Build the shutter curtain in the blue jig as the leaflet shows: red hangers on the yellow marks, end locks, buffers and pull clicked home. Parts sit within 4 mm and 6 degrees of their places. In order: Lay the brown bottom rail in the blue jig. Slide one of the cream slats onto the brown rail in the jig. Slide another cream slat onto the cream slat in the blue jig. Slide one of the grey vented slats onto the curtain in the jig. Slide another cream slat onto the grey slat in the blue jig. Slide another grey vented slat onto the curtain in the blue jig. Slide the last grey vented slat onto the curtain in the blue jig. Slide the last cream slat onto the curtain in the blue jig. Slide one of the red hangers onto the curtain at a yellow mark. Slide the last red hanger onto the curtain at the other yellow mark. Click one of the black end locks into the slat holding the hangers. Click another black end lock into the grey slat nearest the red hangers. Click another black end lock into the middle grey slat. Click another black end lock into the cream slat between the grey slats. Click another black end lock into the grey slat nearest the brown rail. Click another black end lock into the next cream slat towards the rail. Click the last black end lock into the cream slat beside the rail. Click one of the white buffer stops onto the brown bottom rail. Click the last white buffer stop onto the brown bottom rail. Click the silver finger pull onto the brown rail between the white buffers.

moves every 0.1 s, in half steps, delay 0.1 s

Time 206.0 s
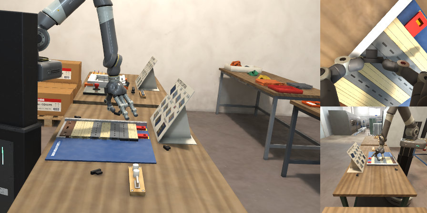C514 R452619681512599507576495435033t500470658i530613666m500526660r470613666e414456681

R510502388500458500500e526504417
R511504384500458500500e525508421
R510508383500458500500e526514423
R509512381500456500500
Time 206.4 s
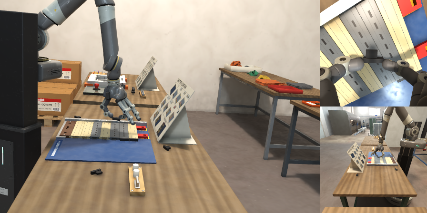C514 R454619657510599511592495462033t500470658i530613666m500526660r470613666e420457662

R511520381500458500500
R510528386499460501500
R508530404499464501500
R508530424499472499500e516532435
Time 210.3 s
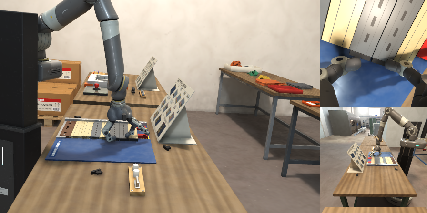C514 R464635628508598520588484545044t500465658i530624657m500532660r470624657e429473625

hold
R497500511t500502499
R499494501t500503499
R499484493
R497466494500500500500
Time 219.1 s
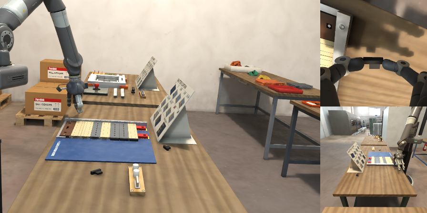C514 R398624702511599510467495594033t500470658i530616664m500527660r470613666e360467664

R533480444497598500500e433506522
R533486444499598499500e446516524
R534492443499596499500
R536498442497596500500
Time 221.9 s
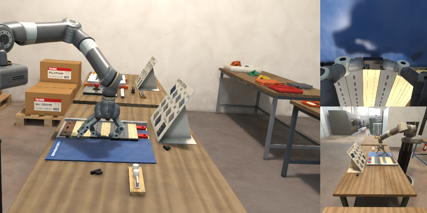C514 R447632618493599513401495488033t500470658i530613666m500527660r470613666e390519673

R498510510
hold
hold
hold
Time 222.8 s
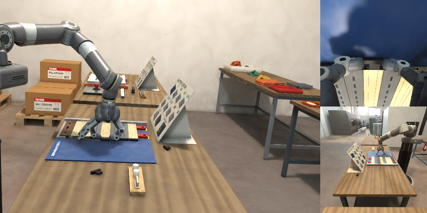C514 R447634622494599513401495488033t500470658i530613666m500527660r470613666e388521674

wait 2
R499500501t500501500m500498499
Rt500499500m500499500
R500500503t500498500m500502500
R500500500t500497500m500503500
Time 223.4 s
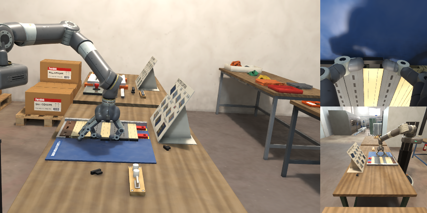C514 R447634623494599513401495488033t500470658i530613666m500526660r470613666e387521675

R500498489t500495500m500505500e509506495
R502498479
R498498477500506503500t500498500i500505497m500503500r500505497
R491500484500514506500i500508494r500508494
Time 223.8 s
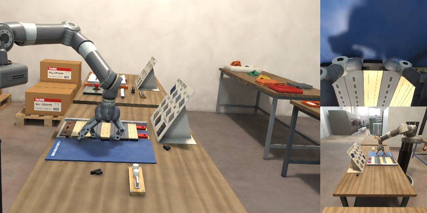C514 R447634620494599513401495488042t500466658i530613666m500531660r470613666e388521674

R479500495500526508500i500508494r500508493
R469502505500536511500i500505496r500506495
R466502508501538513500r500504496
R470502509501534510500i500504496
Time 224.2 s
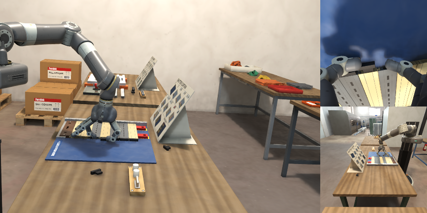C514 R441634620490598515401488511043t500465658i530621660m500532660r470623658e389521674

R481500512501520507500r500500499
R490500515501508504500i500504496r500503497
R495500518i500503497r500503497
R498500518r500503497
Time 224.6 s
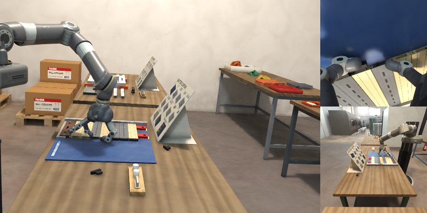C514 R438634623488598517404484524043t500465658i530621660m500532660r470619662e387521675

R498500518
R500500514r500506494
R500500511t500501500i500503497
R500500511
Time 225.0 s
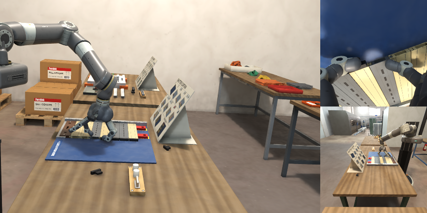C514 R437634625487598517404483525044t500465658i530620661m500532660r470618663e385521676

Rt500502500
Ri500503497
hold
R501494501t500503500i500503497
R503486492i500507494e503494497
R503468486i500507494
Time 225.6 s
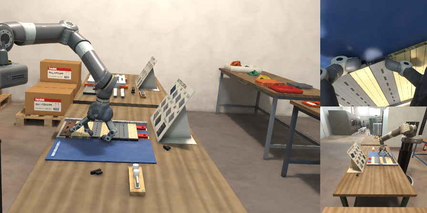C514 R437633625488598517404483525044t500465658i530618663m500532660r470619662e385520676

R503452483499494499500i500507493
R505452468497488500500t500499500i500503497
R509462448494480500500
R515468423493472498500
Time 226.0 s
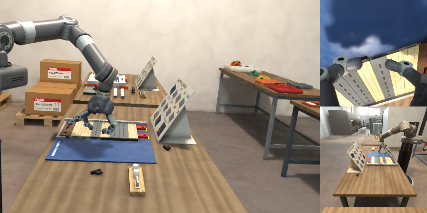C514 R438624619487598515403485518042t500466658i530625657m500532660r470619662e386514675

R517472401490464498500
R517480393489460497500
R517492390489460494500
R519498389489458494500e548510463
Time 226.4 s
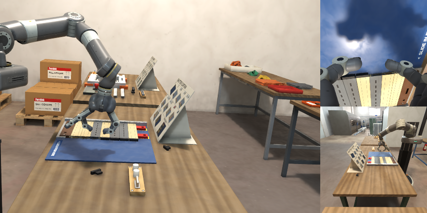C514 R442619596487599504401487491043t500466658i530625656m500532660r470619662e396510667

R519500389489458494500
R517502387489458491500
R516502389490458490500
R516502389490458490500
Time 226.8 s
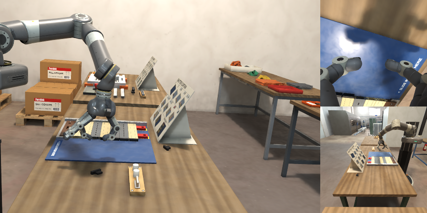C514 R446619571492600494409490460043t500466658i530625656m500532660r470619662e407510656

R516508389492460488500
R516518394492462488500e546510435
R514526407493466490500e540516440
R509526434496476493500e531516449
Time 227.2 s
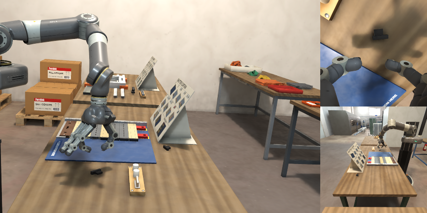C514 R450622547502599488425494434043t500466658i530625656m500532660r470619662e418510642

R505518459497486494500
R505510482497492494500
hold
hold
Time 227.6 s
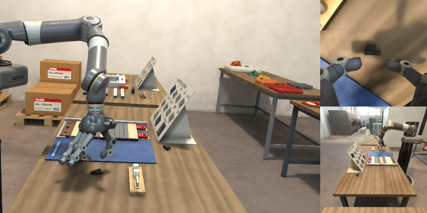C514 R451625539507599487432495427043t500466658i530625656m500532660r470619662e423512633

hold
R500514500500502500500
R500528500
R500538500500502500500
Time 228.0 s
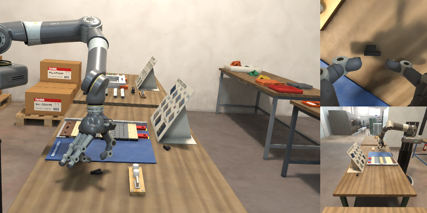C514 R451627539507599487432495427043t500466658i530625656m500532660r470619662e423513633

R500542500
R500536500
R500522500
R499512501
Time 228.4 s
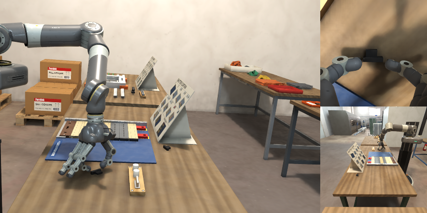C514 R451635539507599487431495428043t500466658i530625656m500532660r470619662e424519632

hold
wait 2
Rt500510500m500491500
R500498500t500502499i500499501m500498499
Rt500503499i500495504m500498499r500503497
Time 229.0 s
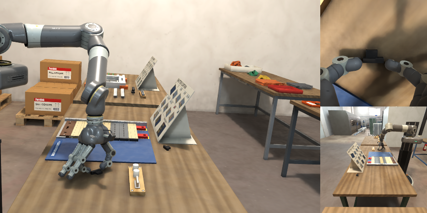C514 R451636539507599487431495428040t500467658i530625656m500530660r470619662e425520632

Rt500500499i500499501m500498499r500505495
Ri500496503m500497500r500503497
Ri500495504m500497500r500503498
Ri500502498m500500501r500507494
Rt500501500i500501499m500499500r500505495
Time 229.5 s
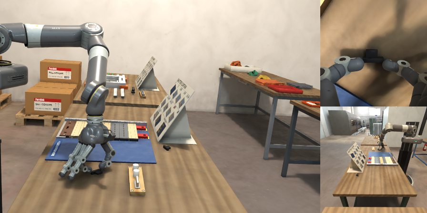C514 R451636539507599487431495428034t500470657i530620660m500527660r470617663e424520632

Ri500498502r500501499
Rt500502500i500495504m500498499r500496503
Ri500495504r500493506
Ri500495504
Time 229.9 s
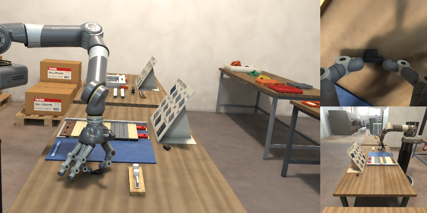C514 R451636539507599487431495428034t500470658i530619662m500527660r470621660e424520632

Ri500496503r500495503
Rm500497499r500499501
Rr500499500
hold
R500494500
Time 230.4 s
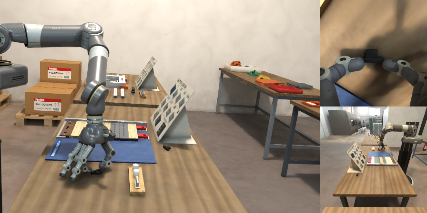C514 R451636539507599487431495428033t500470658i530614666m500527660r470615665e425520632

R500480500r500499500
R498466507500494500500
R495458518500482500500
R493452537500466500500
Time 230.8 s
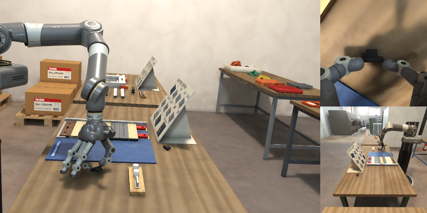C514 R451632540507599487432495426033t500470658i530614666m500527660r470613666e424516633

R489448555499450501500e468440536
R484452573499434501500e459434541
R480468590501418501500e455430540
R479484600501408501500
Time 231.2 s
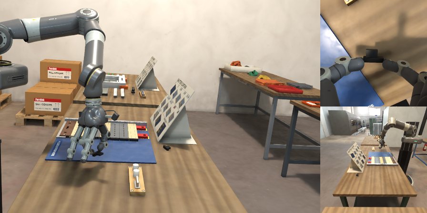C514 R449621552512599490465495407033t500470658i530614666m500527660r470612666e417503641

R479494603501404501500
R480498601501406501500
R480500601501406501500
R479502603501404501500e460462521
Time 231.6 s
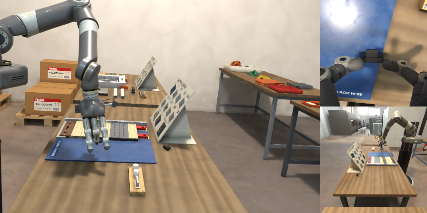C514 R444619574515599500536495407033t500470658i530614666m500527660r470612666e406489647

R479502603501404501500e460468521
R480508601501406501500e466474519
R480518598501408501500
R485530586501420501500
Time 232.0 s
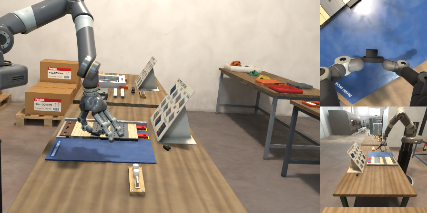C514 R439620598511599510590495456033t500470658i530614666m500527660r470612666e397482652

R488538572501436501500
R491544552500454500500
R493548534501476499500
R495542521503490500500
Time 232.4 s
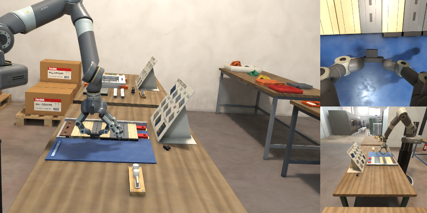C514 R436628614504599513600495507033t500470658i530614666m500527660r470612666e395484656

R498526516
R498514513
hold
hold
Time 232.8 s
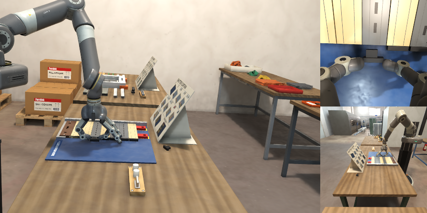C514 R436635618503599515599495511033t500470658i530614666m500527660r470612666e396489658

hold
R501500507
R501500513
R500502514
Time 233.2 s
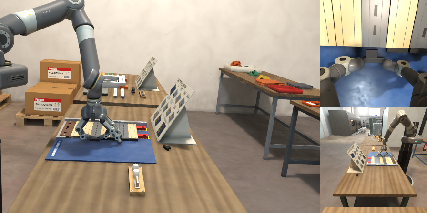C514 R436635619503599515599495511033t500470658i530614666m500527660r470612666e396489658

R500500511
R500500508
hold
hold
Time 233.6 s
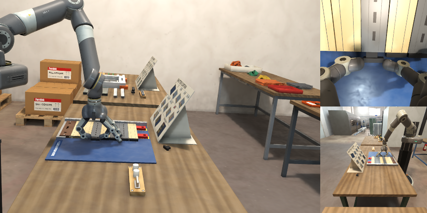C514 R436635622503599515599495511033t500470658i530614666m500527660r470612666e395489659

hold
Rt500501500m500499500
R499502501t500501500m500499500
Rt500498500m500502500
R500500500t500497500m500503500
R502500487t500495500m500504500
R505498473499498499500i500503498r500503498
R509498478500490497500t500498500i500507495m500502500r500508495
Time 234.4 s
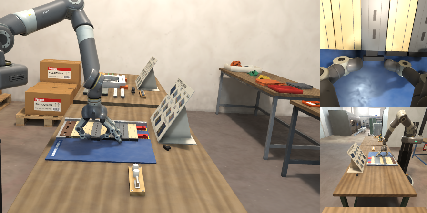C514 R436635620503599514599495511040t500467658i530614666m500530660r470612666e395489659

R514498495502478493500i500508494r500508495
R524500511503462489500i500507494m500501500r500507494
R529500519503454486500r500504496e509504492
R524500519503464489500i500503497e504504499
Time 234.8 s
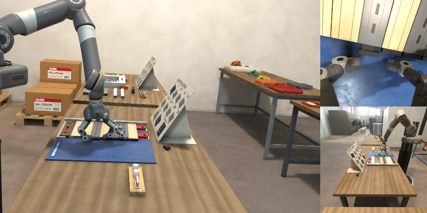C514 R440634620506598517594488533043t500466658i530622659m500532660r470621660e398489656

R511500517503480494500
R502500520503492497500r500501499
R498500521
R497500520
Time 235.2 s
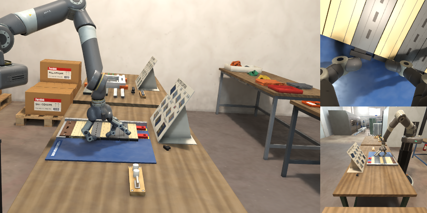C514 R442635624508598520587484546043t500466658i530624657m500532660r470624657e398489656

R498500516
R498500513
hold
hold
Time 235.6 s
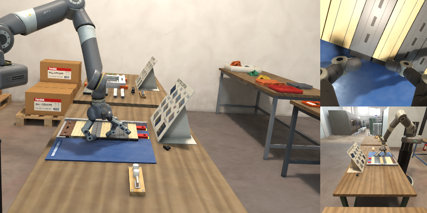C514 R442634625508598520587484546044t500465658i530624657m500532660r470624657e397489657

R499494501
R500484492t500502500
R506466489500504500500
R513452490499508501500t500501500
R531452492499520501500
